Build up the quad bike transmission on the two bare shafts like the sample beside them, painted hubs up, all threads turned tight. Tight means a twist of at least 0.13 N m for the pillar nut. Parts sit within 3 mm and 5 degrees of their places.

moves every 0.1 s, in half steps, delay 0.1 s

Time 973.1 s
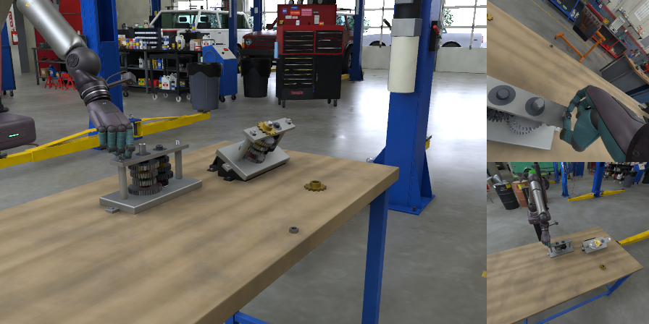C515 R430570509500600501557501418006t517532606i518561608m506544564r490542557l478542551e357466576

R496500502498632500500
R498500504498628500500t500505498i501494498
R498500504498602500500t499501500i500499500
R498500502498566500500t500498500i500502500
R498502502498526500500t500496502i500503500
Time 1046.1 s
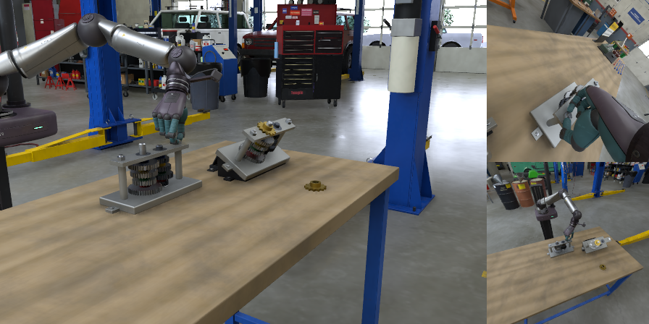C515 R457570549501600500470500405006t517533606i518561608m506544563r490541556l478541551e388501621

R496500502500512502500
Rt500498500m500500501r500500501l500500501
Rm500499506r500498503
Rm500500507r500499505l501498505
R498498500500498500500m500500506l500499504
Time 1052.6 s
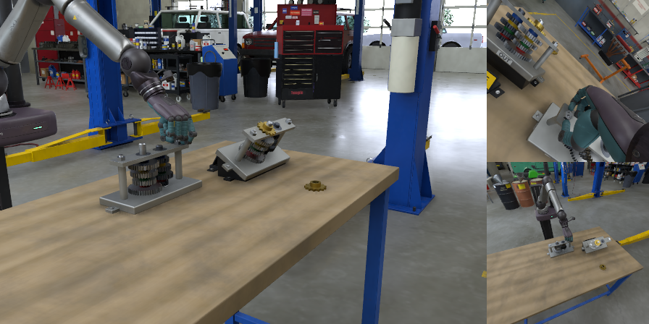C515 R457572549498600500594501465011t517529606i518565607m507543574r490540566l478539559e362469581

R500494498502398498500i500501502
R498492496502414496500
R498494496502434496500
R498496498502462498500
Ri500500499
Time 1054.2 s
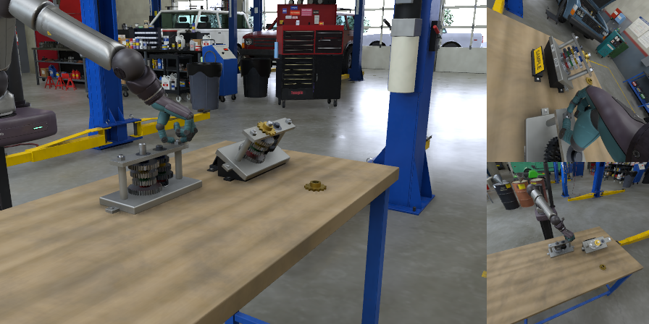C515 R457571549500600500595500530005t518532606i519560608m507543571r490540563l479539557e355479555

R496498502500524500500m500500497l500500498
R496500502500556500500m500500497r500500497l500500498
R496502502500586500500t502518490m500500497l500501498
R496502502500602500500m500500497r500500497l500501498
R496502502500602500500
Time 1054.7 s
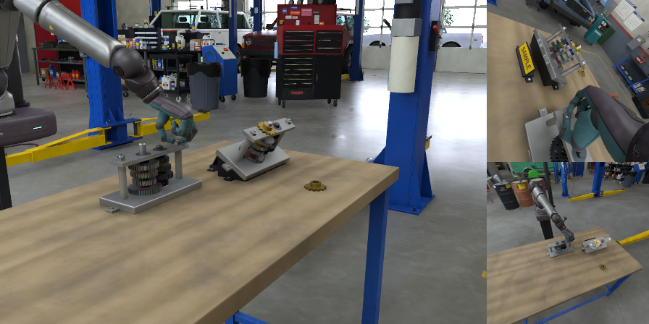C515 R457571549499600500600501496005t518532606i518560608m507543566r491540559l479540554e359471571

R496502502500600498500m500501497r499501498l500501498
R496504502500598498500
R494502501500600500500
R494502501500606500500m500501499r500502499l500501499
R494502501498618502500
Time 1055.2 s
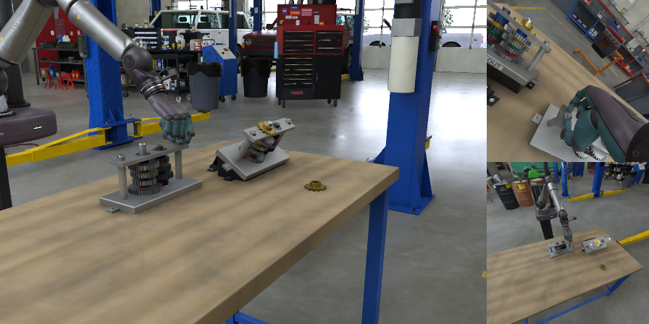C515 R457571549500600502572501431005t515533606i518560608m507544563r490541557l478541552e372474608

R496502504496620502500
R494502503496602502500
R492502501498572500500
R490504501498542500500t510518489
Re513528511
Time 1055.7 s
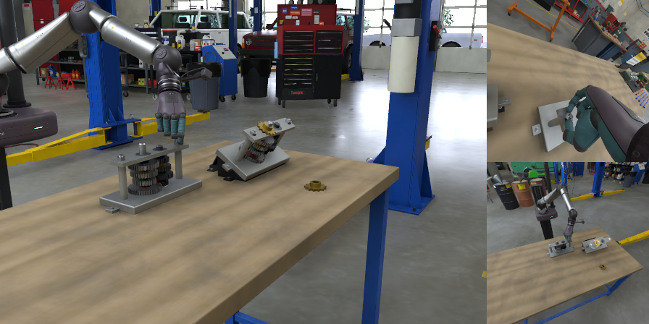C515 R458570549501600500512500401006t512532607i519561609m507545563r490542556l478542551e381491625

hold
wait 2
R486502501502502502500t502515492i503483490
Rt501507497i501492496
Rt500499500i500501500
Rt500497501i500503500
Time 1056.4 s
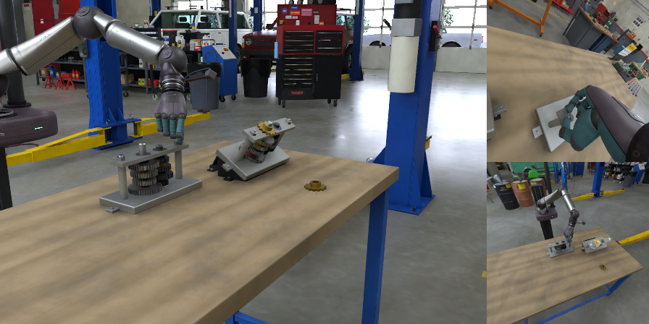C515 R458570549501600500507500400005t519534606i519560609m507545563r490542556l478542551e382492625

Rt499494501i499505500
Rt499495500
Rt500498499
R500500500t500500499i500501499m500499505r500500503l501498502
Rm500498507r500499504l500499503
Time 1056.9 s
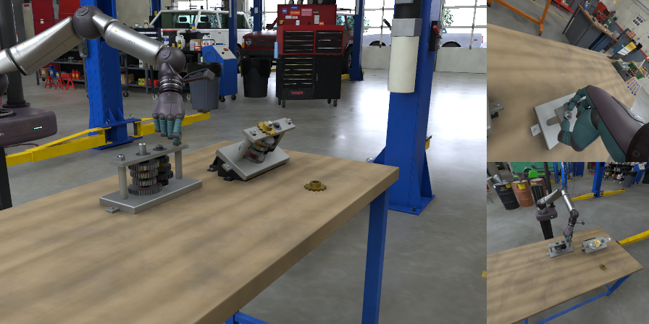C515 R456571549500600500506500400012t518529606i518565608m507545563r490542557l478542551e382493625

R498498500500494500500t499500500m500498507r500497505l501498505
R498498500500484500500m500500506r500499505l500499503
R498498498500460500500m500500505r500499505
R496498498500434500500r500501503l500500502
R496498498500414500500r500500502
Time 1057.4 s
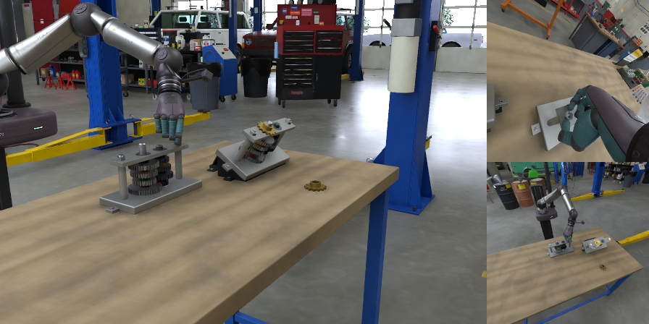C515 R457571549500600500525500403011t518529606i518565608m507543573r490540564l478540556e379488624

R496498498500406498500r500500502
R498498500500414498500l500500502
R498496500498430498500
R500494500498454498500i499500500
hold
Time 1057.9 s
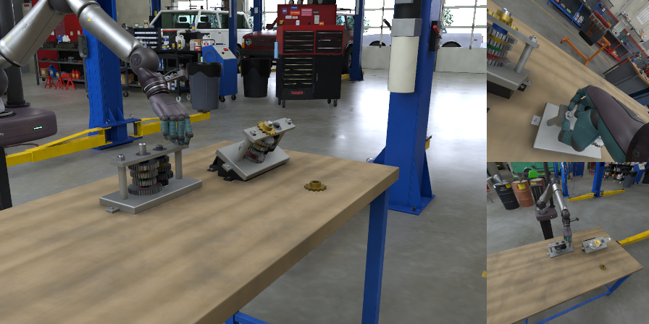C515 R457571549500600500573500432011t518529606i518565608m507543574r490540566l478540559e371473607

R498496500500490498500l501499501
Rt500502500i500498500
Rt500505500i501495500
hold
Ri501495500
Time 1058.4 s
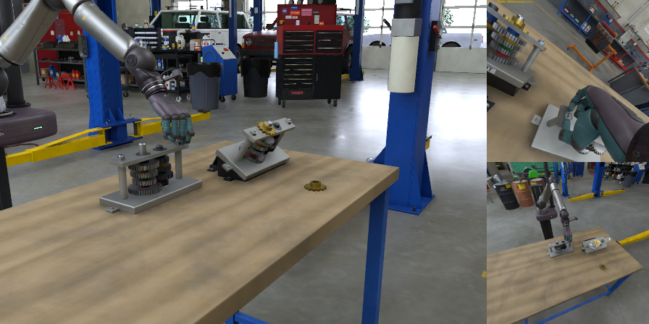C515 R457571549500600500576500435006t518532606i518562608m507543574r490540566l479539560e369472604

Rt500497500i500495500
Rt500502498i500496498r500500499l500500499
Rt501510495i502490494m500500497r500500497l500500498
Rt502517491i503485489l501500497
Rm500500497r500500497
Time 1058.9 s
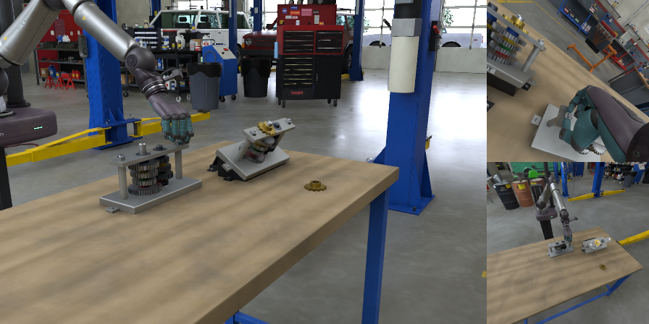C515 R457571549500600500576500435005t518532606i519560608m507543572r490540564l479539558e369472604

R498500500500506500500t502518491i503482489m500500497r500500497l501501497
R498500502500516500500t501518491m500500497r500500497
R498502502500538502500m500500497r500500497l500500498
R494502499502566502500m500500497r500500497l500500498
R494502499500586500500
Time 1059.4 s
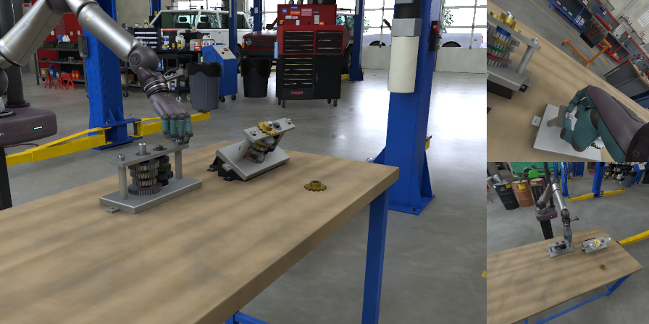C515 R457571549500600501563501422004t515533606i518560608m507543567r490540560l479539554e373476613

R492502499500598500500m500500497r500501497l500501498
R492502499498590500500
R490502499498574500500t509518489m500501498l500501498
R488504499498550502500
R486502499500528502500m500501498r499501499l500501499
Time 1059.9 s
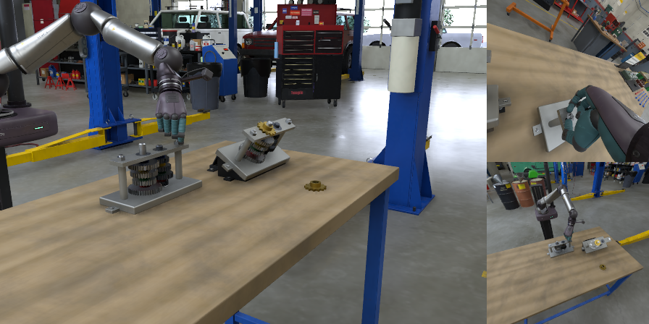C515 R458570549501600500511500401003t518534606i519560608m507544564r491541557l479541552e382492625

hold
Rt502516491m500501499r499501499
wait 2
Rt500511494i502488493r500501500
Rt500503499i500497499r500501500
Rt500498500i500501500r500499500
Rt500496500i500504500r500499500
Rt499494500i499504500
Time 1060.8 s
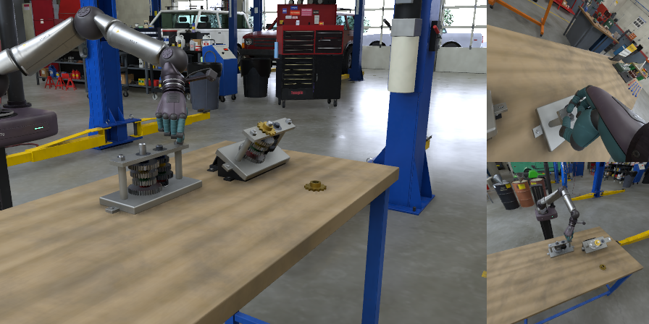C515 R458570549500600500507500400005t519534606i519562609m507545563r490542556l478541551e382493625

Rt500496500
Rt500498500i500502500
Rt500499500i500501499m500499504r500499502l500499502
R498500498500498498500t499499500m500499506r500499506l501497503
R496498498500490498500l500498505
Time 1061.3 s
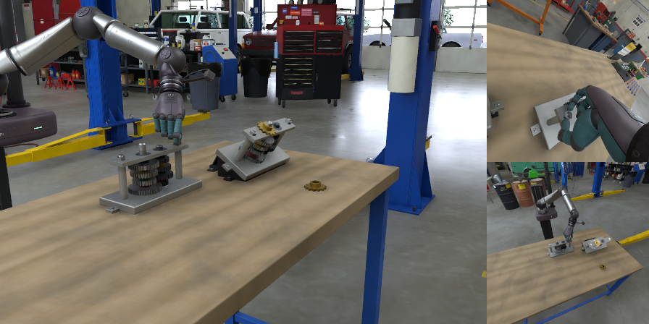C515 R456571549500600500506500400011t519529606i518565608m507545565r490541557l478541552e382493626

R496498498500474500500m500500506
R498498498500448500500m500500505r500500502l500500502
R498500498500424500500m500499505r500500502l501500502
R496500498500408498500r500500502
R496498498500408498500r500500502
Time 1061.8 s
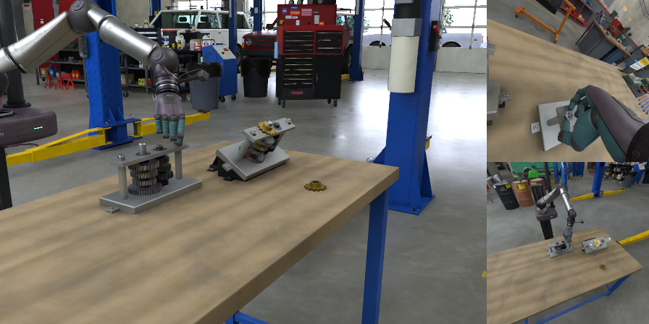C515 R457571549499600500537501407011t518529606i518565608m507544573r490540563l479539557e377482620

R496498498500422498500r500500502l500500502
R498498500498442498500i499500501
R498496500498466498500
hold
R498498500500494500500
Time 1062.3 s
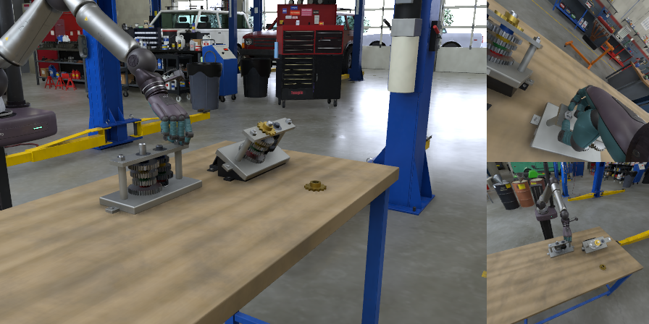C515 R457571549500600500575500434011t518529606i517565608m507543574r490540566l478539559e370472605

hold
hold
Rt499502501i500497500
Rt500505501i501495500
Ri501495499
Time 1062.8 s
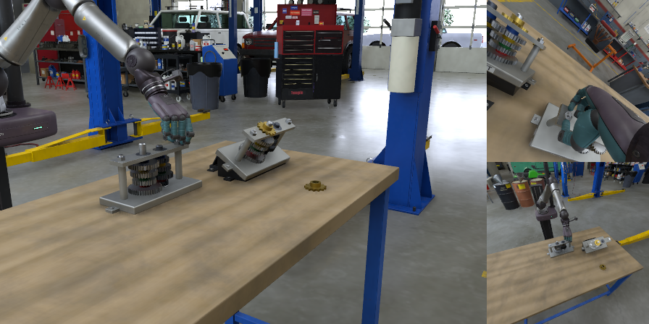C515 R457571549500600500576500435009t518530606i518564608m507543574r490540566l478539559e370472604

Ri501495500
Rt500499499i500499499
Rt500506496i501492496m500500498r500500499l501500499
Rt501513492i502486491m500500497r500500497l501500497
R498498500t502517491i504484490m500500497
Rm500500497r500500497
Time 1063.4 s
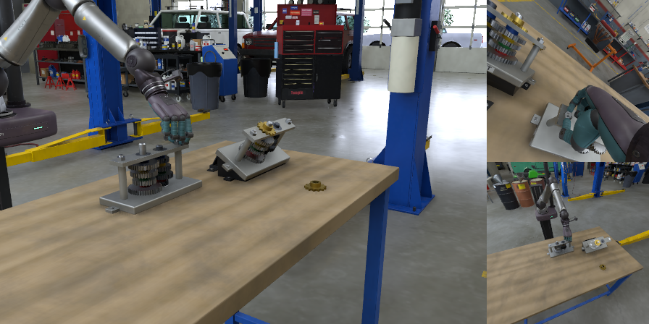C515 R457571549500600500576500435005t518532606i518560608m507543571r490540563l479539557e370472604

R498498500500506500500t502518490i504482489m500500497r500500497l501501498
R498498500500516500500m500500497l501501498
R496500500500540500500m500500497r500500497l500500498
R496500500500566500500m500500497r500500497l500500498
R496500500500586500500
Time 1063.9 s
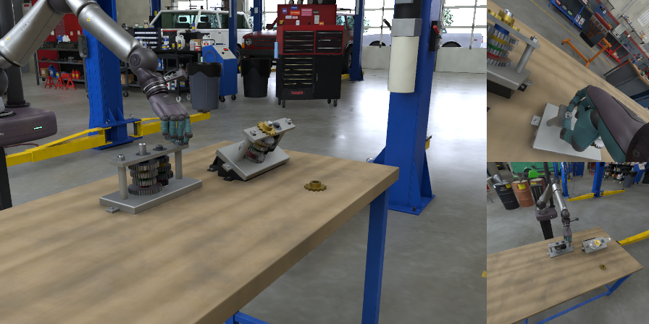C515 R457571549500600500562500422005t515532606i518560608m507543567r490540560l479539554e373477613

R494500499500596500500t505518490m500500497r500501497l500501498
R494500499500590500500
R492502499500574500500
R492502499500550500500t510518489m500501499r500501499l500501499
R490502499
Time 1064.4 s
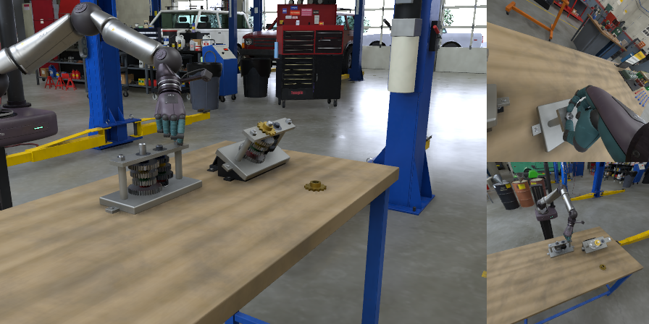C515 R458571549501600500511500401005t512532607i519561609m507544564r490541557l479541552e382492625

hold
R488502499500506502500m500501499r499501499
hold
hold
hold
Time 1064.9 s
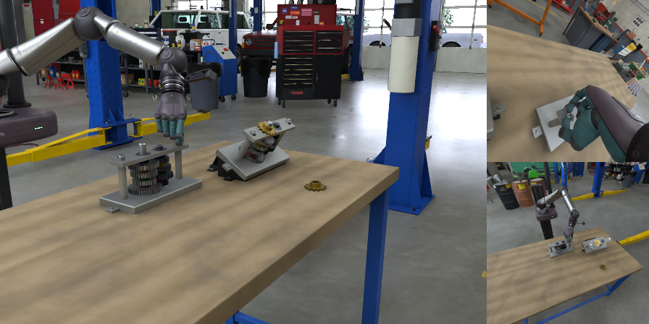C515 R458571549500600500506500400004t520534606i519560608m507545562r490542556l478541551e382493626

Rt501511494i502487493
Rt500503499i500497499
Rt500498500i500501500
Rt499496500i499504500
Rt499493501i499508500m500500501r500500501l500500501
Rt498492501i499508499m500499505r500500503l500500503
Rt498495500i498507499m500498507r500499504l500499503
Rt498498499m500498508r500498507l501498505
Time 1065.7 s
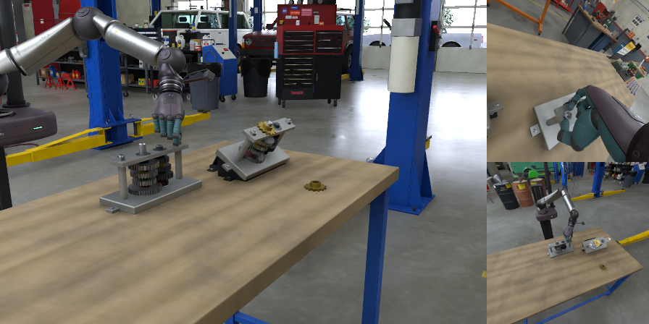C515 R456571549500600500505500400016t519526607i518568608m507544565r490542558l478541553e382493626

R498494498500498498500m499500506r500500504l500499503
R503478492502492496500t500501500m499501505r500499505l501499505
R511464485505484492500t500502500i500499500r500500502l500500502
R526458472509472487500t499500500i500499500r500500502
R539468463511464483500t499496500i500501500r500500501l501500501
